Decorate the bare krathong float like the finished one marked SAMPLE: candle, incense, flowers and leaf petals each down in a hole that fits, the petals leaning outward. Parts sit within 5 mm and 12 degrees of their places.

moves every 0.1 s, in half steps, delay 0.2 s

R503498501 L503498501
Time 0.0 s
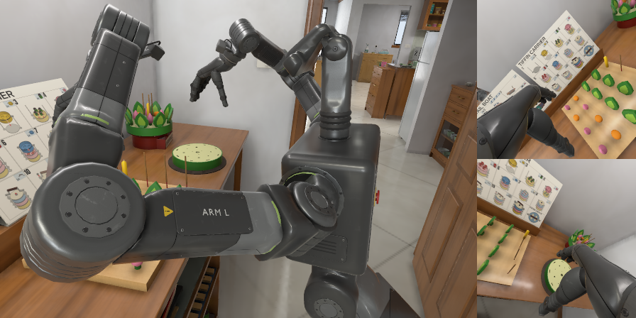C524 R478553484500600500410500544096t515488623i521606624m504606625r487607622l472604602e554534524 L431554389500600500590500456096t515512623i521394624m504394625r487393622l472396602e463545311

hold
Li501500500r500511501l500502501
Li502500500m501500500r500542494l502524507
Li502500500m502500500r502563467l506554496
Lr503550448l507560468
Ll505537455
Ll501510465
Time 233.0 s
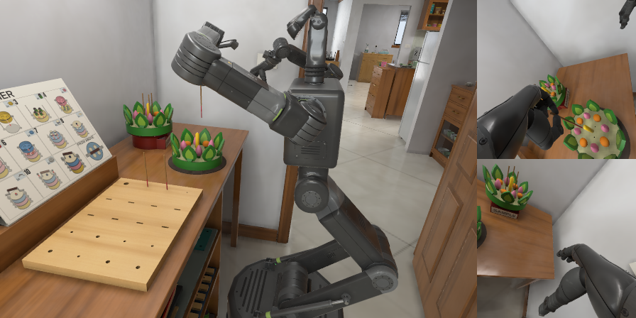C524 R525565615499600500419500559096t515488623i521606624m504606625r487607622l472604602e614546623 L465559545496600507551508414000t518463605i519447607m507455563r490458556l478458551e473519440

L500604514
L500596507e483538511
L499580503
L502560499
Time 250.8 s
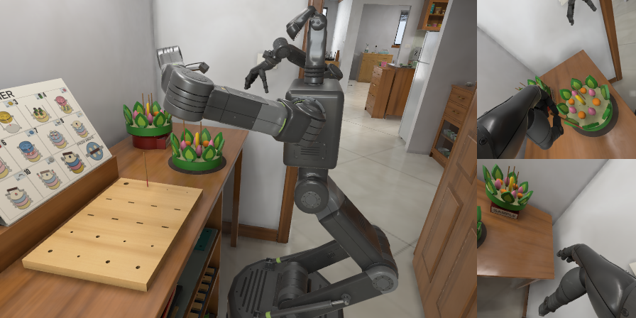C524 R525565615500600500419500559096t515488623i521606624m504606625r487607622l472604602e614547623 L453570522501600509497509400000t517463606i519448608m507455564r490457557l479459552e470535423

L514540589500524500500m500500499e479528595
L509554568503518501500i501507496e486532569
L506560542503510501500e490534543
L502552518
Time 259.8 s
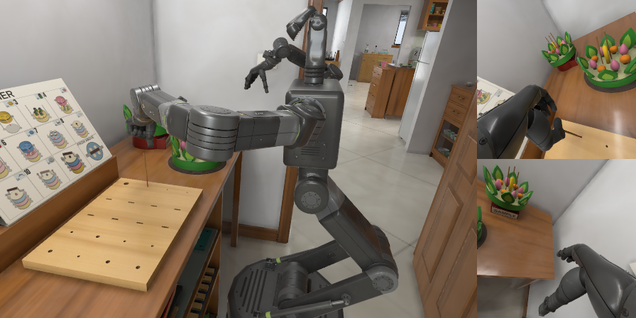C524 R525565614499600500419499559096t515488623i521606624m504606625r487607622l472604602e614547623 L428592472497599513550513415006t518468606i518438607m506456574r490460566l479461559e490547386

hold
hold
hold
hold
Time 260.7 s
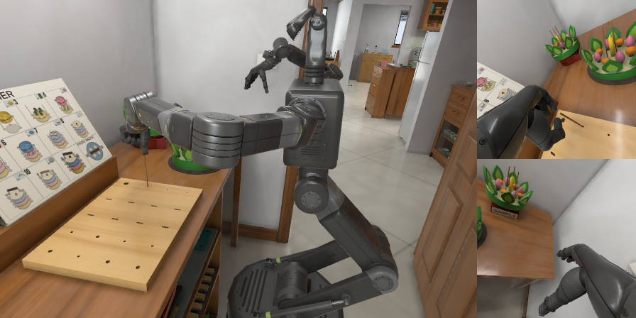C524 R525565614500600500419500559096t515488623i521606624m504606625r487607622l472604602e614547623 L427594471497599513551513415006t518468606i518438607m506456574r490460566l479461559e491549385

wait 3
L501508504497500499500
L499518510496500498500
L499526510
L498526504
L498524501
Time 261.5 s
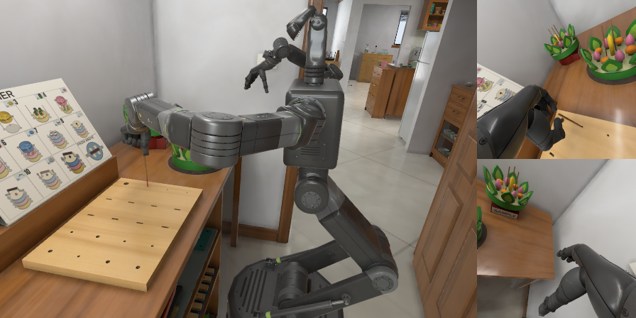C524 R525565614500600500419500559096t515488623i521606624m504606625r487607622l472604602e614547623 L427597472498599511551511415006t518468606i518438607m506456574r490460566l479461559e489549386

L498518501
L500514500
L500508500
hold
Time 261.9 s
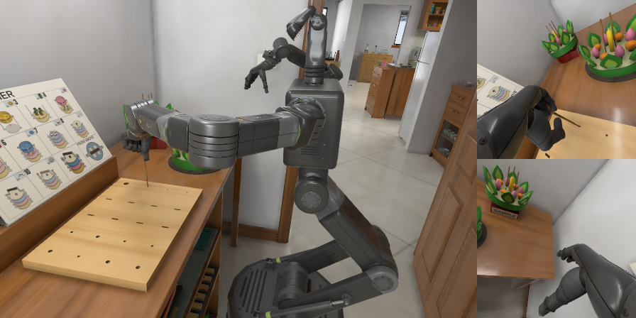C524 R525565614500600500419500559096t515488623i521606624m504606625r487607622l472604602e614547623 L427601472498599511551511415006t518468606i518438607m506456574r490460566l479461559e489550386

L498500501
Lt500497500i500502500
Lt500495500i501505500
hold
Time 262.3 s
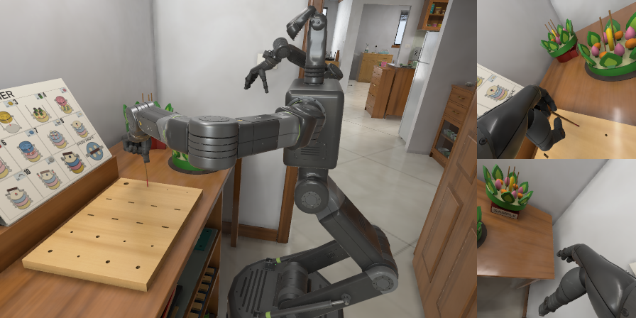C524 R525565614500600500419500559096t515488623i521606624m504606625r487607622l472604602e614547623 L427602472498599511551511415004t518467606i518439608m506456574r490460566l479461559e489551386

Li500505500
Li500505500
Lt500499500i500505500
Lt500498500i501505500
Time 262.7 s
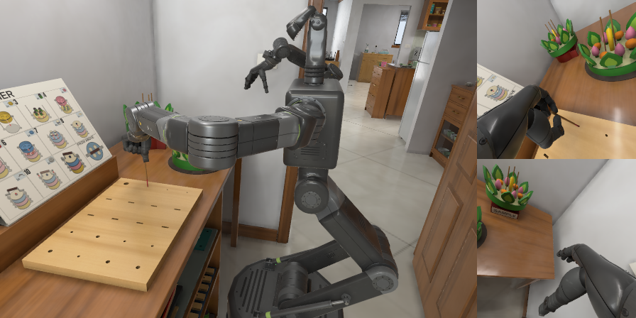C524 R525565614500600500419500559096t515488623i521606624m504606625r487607622l472604602e614547623 L427602473498599511551511415000t517463606i519445608m506456574r490460566l479461559e489551386

Lt500501499i500501499
Lt501498498i501502498m500500498r500500499l500500499
Lt501495496i501505496m500500497r500500497l500500497
Lt501494497m500500497
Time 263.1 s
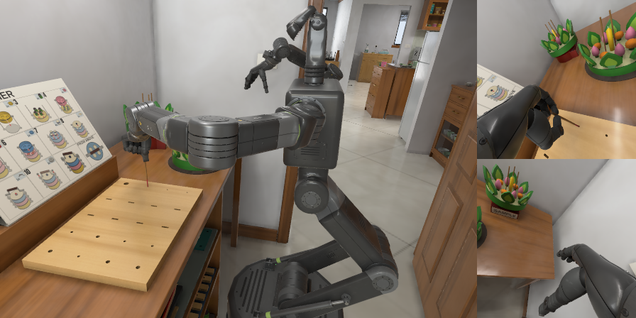C524 R525565614500600500419500559096t515488623i521606624m504606625r487607622l472604602e614547623 L427602473498599511551511415000t518464606i519447608m506456574r490460566l479461559e489551386

Lt501494498i501506498m500500497r500500497l501499497
Li501505498m500500497r500500497l501499498
Li501506497m500500497l501499498
Lt501493497m500500497r500500497l500500498
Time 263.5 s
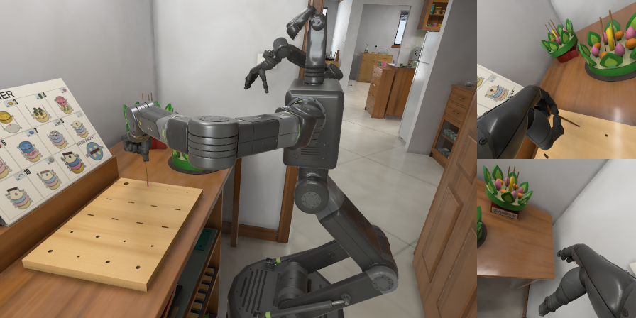C524 R525565614500600500419500559096t515488623i521606624m504606625r487607622l472604602e614547623 L427602473498599511551511415000t518463606i520448608m506456569r490460561l479460555e489551386

Lm500500497l500500498
L501498502498500501500m500500497r500499497l500500498
L504498507492500503500
L506492508491500504500m500500497l500499498
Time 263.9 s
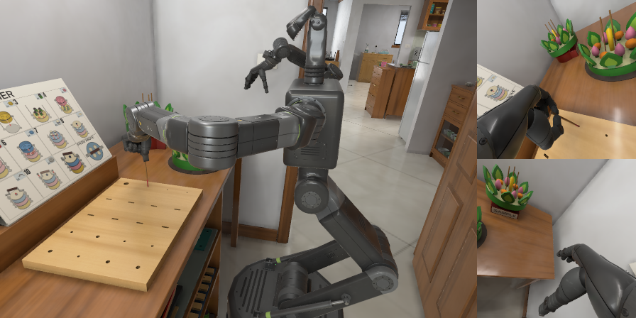C524 R525565614500600500419500559096t515488623i521606624m504606625r487607622l472604602e614547623 L427602473497599511551511415000t518462606i519447608m506456566r490460559l479460553e489551386

L502486506m500499498r499499498
L500472500
L500454500
L504432507500496500500e501472502
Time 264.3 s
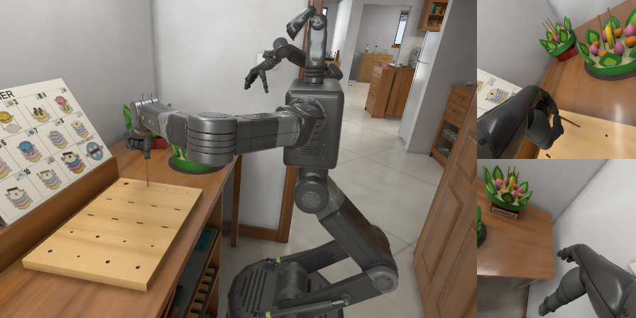C524 R525565614500600500419500559096t515488623i521606624m504606625r487607622l472604602e614547623 L428599474496600507551508414000t518462606i519447608m506455563r490458556l478459551e488549387

L513418523500490500500e498462511
L523416542500480500500e493452519
L534432562500470500500e487450528
L541446573500464500500e483448535
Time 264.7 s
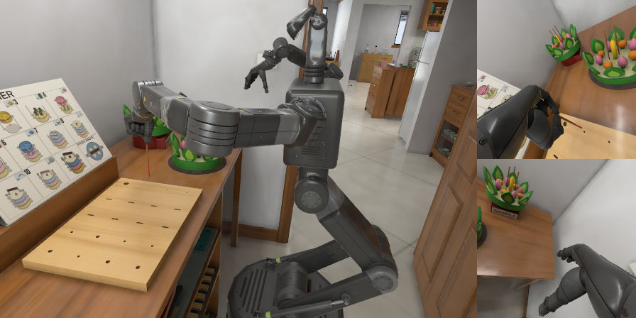C524 R525565614500600500419500559096t515488623i521606624m504606625r487607622l472604602e614547623 L431583479495600507559508420000t518462606i519447608m506455563r490458556l478459551e488542389

L545462578500464500500e475446553
L544472581500464500500
L544476584502462499500
L546478584502462499500
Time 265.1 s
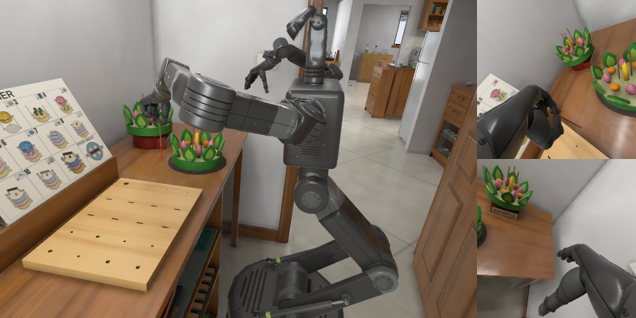C524 R525565614500600500419500559096t515488623i521606624m504606625r487607622l472604602e614547623 L438576493493600505575508434000t518462606i519447608m506455563r490458556l478459551e483531399

L545478583500462500500e475440596
L545478583500462500500e481438609
L546478584500462500500e488440616
L547482582502462499500e496448620
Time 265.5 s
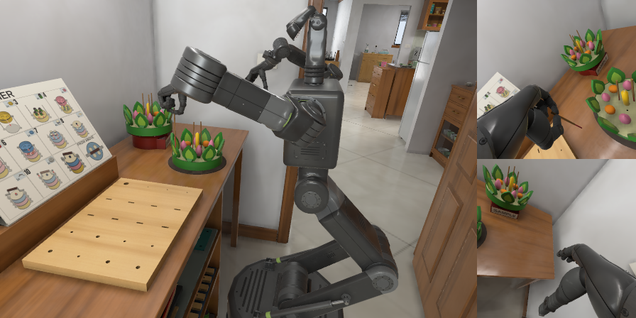C524 R525565615500600500419500559096t515488623i521606624m504606625r487607622l472604602e614547623 L449571512492600503591509459000t518462606i519447608m506455563r490458556l478459551e478520418

L548484583500462500500
L546500580500462500500
L542520578500462500500
L536544565502466499500
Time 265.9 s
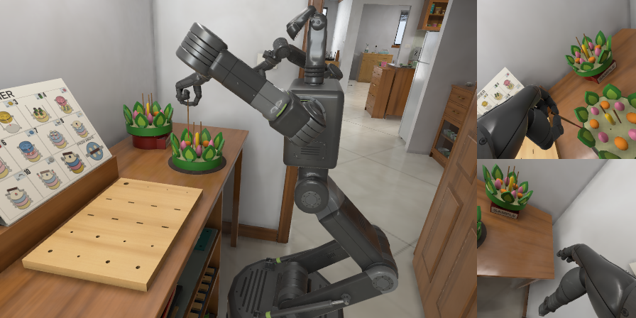C524 R525565615500600500419500559096t515488623i521606624m504606625r487607622l472604602e614547623 L458570529491600501598509484000t518462606i519447608m506455563r490458556l478459551e478511442

L525566546500474500500e503514592
L514570524500484500500e499520563
L504558509501492502500
L500536500
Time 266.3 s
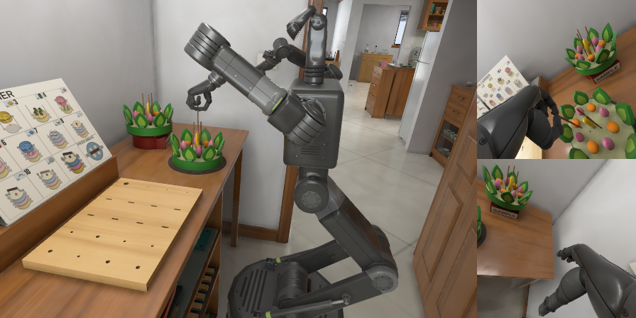C524 R525565615500600500419500559096t515488623i521606624m504606625r487607622l472604602e614547624 L463582537491600499600509501000t518462606i519447608m506455563r490458556l478459551e479513462

L501516497502500499500
hold
hold
L499500498
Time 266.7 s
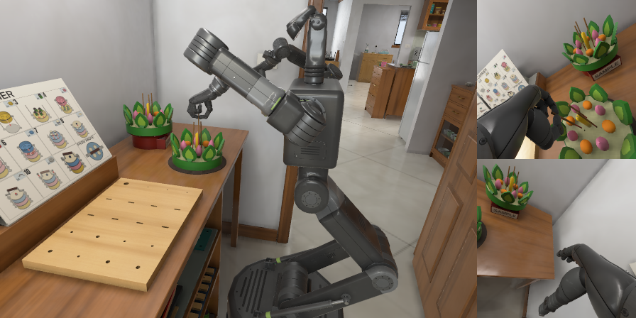C524 R525565614500600500419500558096t515488623i521606624m504606625r487607622l472604602e614547624 L463585538491600500600509501000t518462606i519447608m506455563r490458556l478459551e478515463

hold
hold
L498498497
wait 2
L499500496
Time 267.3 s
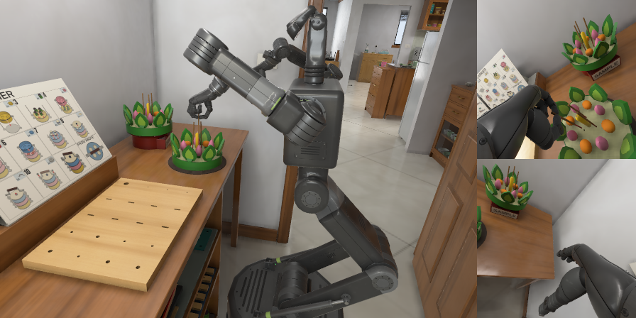C524 R525565615499600500419500559096t515488623i521606624m504606625r487607622l472604602e614547624 L463585537492600500600508501000t518462606i519447608m506455563r490458556l478459551e477515463

hold
hold
L499498498
hold
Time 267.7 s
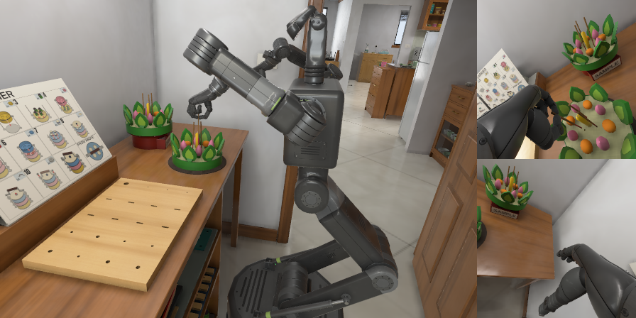C524 R525565615500600500419500559096t515488623i521606624m504606625r487607622l472604602e614547624 L463585537492600500600508501000t518462606i519447608m506455563r490458556l478459551e477515463

hold
hold
hold
L502498499
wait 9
L499502498
L499506498
L501510497
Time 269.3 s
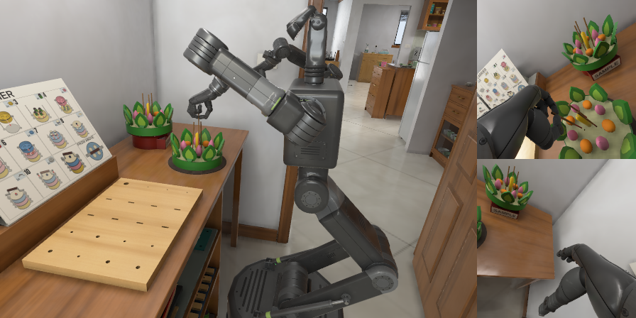C524 R525565615500600500419500559096t515488623i521606624m504606625r487607622l472604602e614547624 L463585537492600500600508501000t518462606i519447608m506455563r490458556l478459551e477515463

L499496498
hold
hold
hold
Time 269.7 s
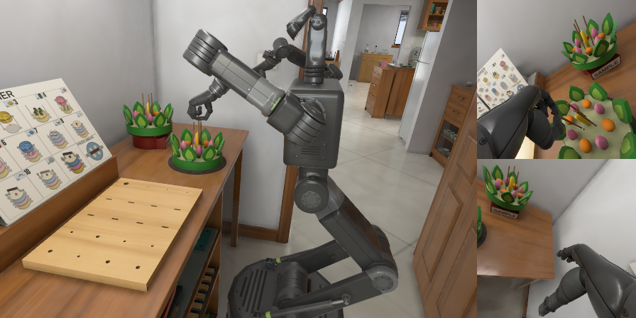C524 R525565615500600500419500559096t515488623i521606624m504606625r487607622l472604602e614547624 L463586537492600500600508501000t518462606i519447608m506455563r490458556l478459551e477516463

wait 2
L501500497
L501504497
L499510496
L499512496
L501512497
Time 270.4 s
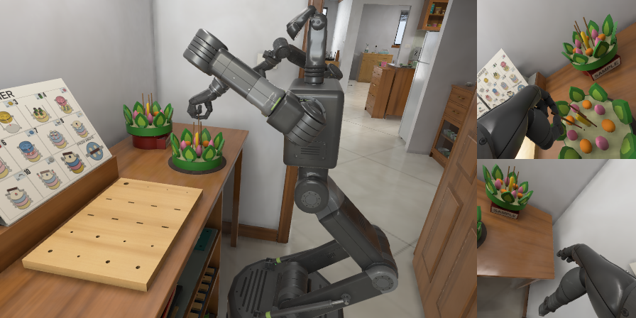C524 R525565615499600500419500559096t515488623i521606624m504606625r487607622l472604602e614547624 L463587537492600500600508501000t518462606i519447608m506455563r490458556l478459551e477516463

L501510497
L501510497
L501510497
L499512498
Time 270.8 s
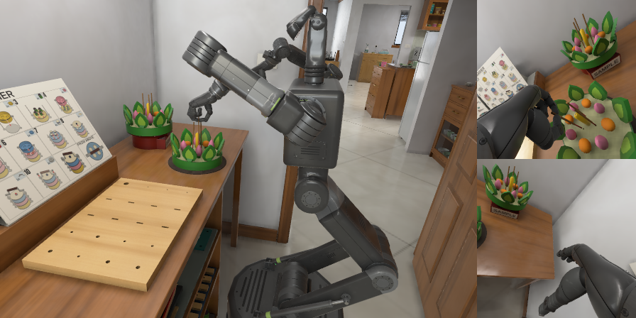C524 R525565615500600500419500559096t515488623i521606624m504606625r487607622l472604602e614547624 L463589537492600500600508501000t518462606i519447608m506455563r490458556l478459551e476517463

L499510498
L499506498
L499504498
hold
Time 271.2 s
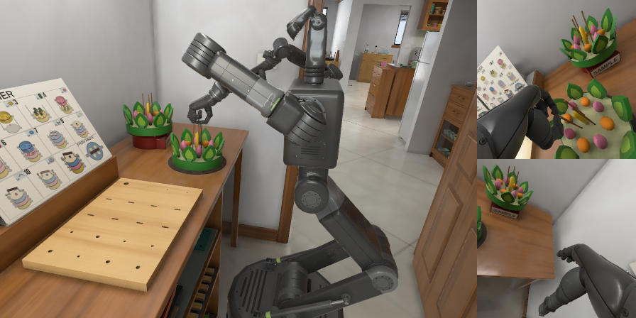C524 R525565615500600500419500559096t515488623i521606624m504606625r487607622l472604602e614547624 L463591537492600500600508501000t518462606i519447608m506455563r490458556l478459551e476518464

L501502497
L501502497
L499504498
L499504498
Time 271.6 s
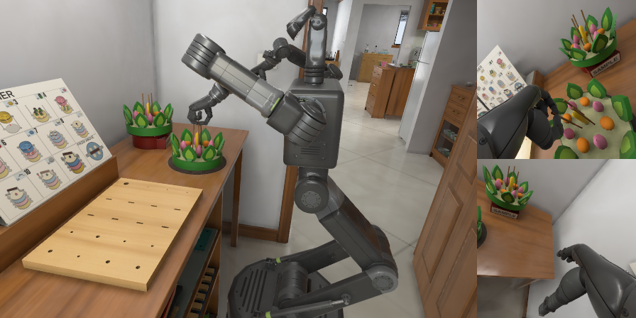C524 R525565615500600500419500559096t515488623i521606624m504606625r487607622l472604602e614547624 L464592537492600500600508501000t518462606i519447608m506455563r490458556l478459551e476519464

L499506498
L499510498
L499512498
L499512498
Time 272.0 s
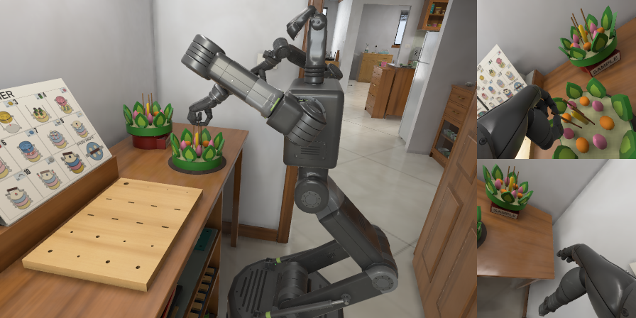C524 R525565615500600500419500559096t515488623i521606624m504606625r487607622l472604602e614547624 L463593537492600500600508501000t518462606i519447608m506455563r490458556l478459551e475520465

L500510500497500499500
L500508500
hold
hold
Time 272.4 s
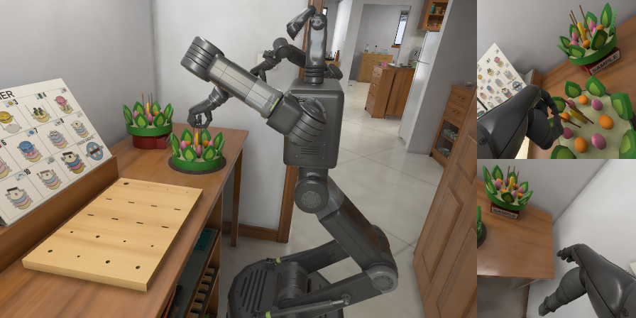C524 R525565615500600500419500559096t515488623i521606624m504606625r487607622l472604602e614547624 L463596537492600499600508501000t518462606i519447608m506455563r490458556l478459551e475521466

hold
Lt501496498i500504498r500499500
Lt500499500i500501500r500500499
Lt500501500i500499500r500501500
